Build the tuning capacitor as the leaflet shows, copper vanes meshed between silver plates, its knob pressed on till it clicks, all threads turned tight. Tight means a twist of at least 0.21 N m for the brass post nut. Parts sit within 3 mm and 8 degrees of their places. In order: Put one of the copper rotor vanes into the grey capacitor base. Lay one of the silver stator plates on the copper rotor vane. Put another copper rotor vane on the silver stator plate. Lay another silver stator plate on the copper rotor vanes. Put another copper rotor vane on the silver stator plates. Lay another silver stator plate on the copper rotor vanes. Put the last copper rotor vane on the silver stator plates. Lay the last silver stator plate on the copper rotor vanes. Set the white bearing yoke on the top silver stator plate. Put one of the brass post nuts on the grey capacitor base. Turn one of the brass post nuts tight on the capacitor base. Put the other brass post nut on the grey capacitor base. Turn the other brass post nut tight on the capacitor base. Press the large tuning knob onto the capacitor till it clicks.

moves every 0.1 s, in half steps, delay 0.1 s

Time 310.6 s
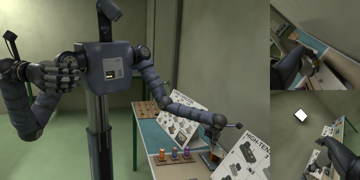C518 R456527380594504533533502406096t515488623i521606624m504606625r487607622l472604602e390599418 L614656477500600500480500402021t514471624i523435625m506436624r491459560l479460554e545604502

L502500502500546500500r499499497l500499498
L502500502500586500500e475544586
L502500504500606500500
L502500504500612500500r500499499l500499499
L502500502500614500500
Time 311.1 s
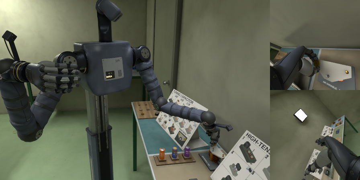C518 R456527380594504533533501406096t515488623i521606624m504606625r487607622l472604602e390599418 L614656477500600500426500433021t516471624i523435625m506436624r490459557l479459552e541611517

L502500502498612500500e511498630
L502500502498612500500
L502500500498606500500t500490498i500504499m500502500r500499499
L502500500498568500500t500497500i500501500m500501500r500499500
L502500500498518500500t500501500i500499500m500499500r500501500
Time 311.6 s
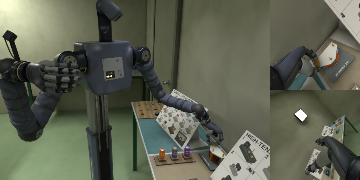C518 R456527381594504533533501406096t515488623i521606624m504606625r487607622l472604602e390599418 L614656478500600500403500524021t516471624i524435625m506436624r490457556l478458551e544610548

L500502498500460500500t499502500i499498500m500498500r500501500
L500502498500414500500m500497500
L500500498500394500500i500499500m500498500e471524386
L500498498500390500500
L502498500502388500500t501500499
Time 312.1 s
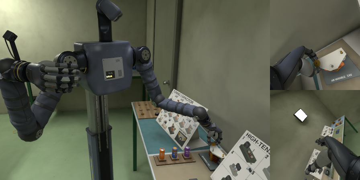C518 R456527380594504533533502406096t515488623i521606624m504606625r487607622l472604602e390599418 L614657478499600499406499467027t515474624i523433625m506433624r490458556l478458551e540613536

L500500500502388500500t500499500i501503500m500502501r500501510l501503509
L500498498502390500500t500495500i500501500m500500501l501503508
L500498498502398500500t500490498i500503499m500502499r500500505l500501505
L500498498502434500500t501485496i499504498m500504498r500499498l500499498
L500498500502480500500t502485496i499504499r500500497
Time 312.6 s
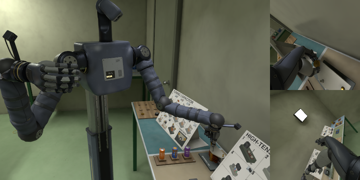C518 R456527380594504533533502406096t515488623i521606624m504606625r487607622l472604602e390599418 L614656477500600499474499403023t514473624i523435625m506434624r490459564l479461558e543606505

L502500504500540500500t502487497i499505499m500504499r500500497e488522540
L502500504500586500500r500500497l501499498
L500498504500608500500l501499498
L502500504500612500500i500504499r500500497l500499498e483534622
L502500502498612500500l500500498
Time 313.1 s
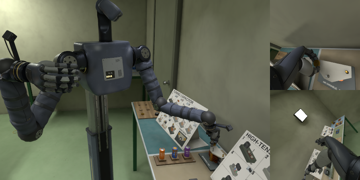C518 R456527380594504533533501406096t515488623i521606624m504606625r487607622l472604602e390599418 L614656477499600500426500433021t515472624i523435625m506435624r490459560l479459554e540611516

L502500502498612500500t500486496r500499497l500500498
L502500502498614500500l500499498e525484628
L502500500500606498500t500490497i499503499m500502499
L502500500498568498500t500497500i500501500m500501500r500501501l500500501
L502498500498520500500t500501500i500499500m500499500
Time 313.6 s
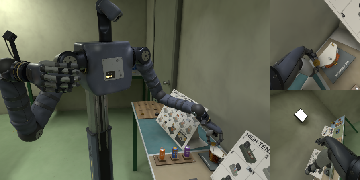C518 R456527381594504533533501406096t515488623i521606624m504606625r487607622l472604602e390599418 L614656478500600501403500523022t516472624i523435625m507435624r490458557l478458551e543611548

L502500500500460500500t500502500i500498500m500498500
L500500498500414500500t499502500i500498500m500497500e468528412
L498500498500394500500m500498500
L500498498500390500500
L500500498500388500500
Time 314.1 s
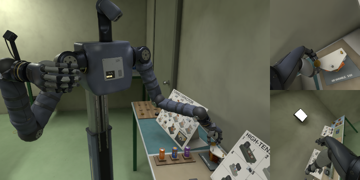C518 R456527380594504533533501406096t515488623i521606624m504606625r487607622l472604602e390599418 L614657478499600499406499466028t515475625i524433625m507433624r491459558l478459553e539614536

L500500498502388500500t500495500i500503501m500502501r499500508l501502507
L500500498502390500500t500495499i500501500m500500501e529458386
L500498500502398500500t501490498i500502499m500502500r500500504l500501503
L500498500502434500500t502487496i499503498m500503498r500500497l500500498
L500498500502482500500t503485496i499504499m499504498r500500497
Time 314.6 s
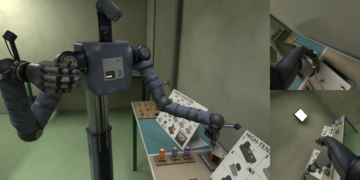C518 R456527380594504533533502406096t515488623i521606624m504606625r487607622l472604602e390599418 L614657477500600499474499403023t513473624i524434625m507434625r490460565l479461558e543606505

L502498504500540500500i499505499m499505498r500500497l501499497
L504498506498586500500i499506499r500500497
L502498504500606500500l501499498
L504498502500612498500t501487497m501503500r500499497l500500498e485532620
L504500502500614500500m501502500l500500498
